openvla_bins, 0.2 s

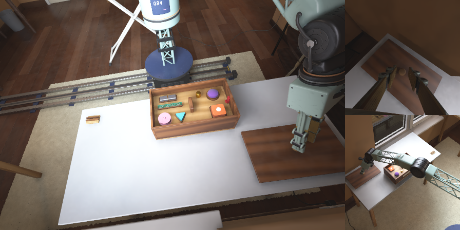R 432 82 535, 32 73 60, -80 54 -24, 45. Camera 1363, -10 -53 -84

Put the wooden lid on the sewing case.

129 135 139 128 128 128 65
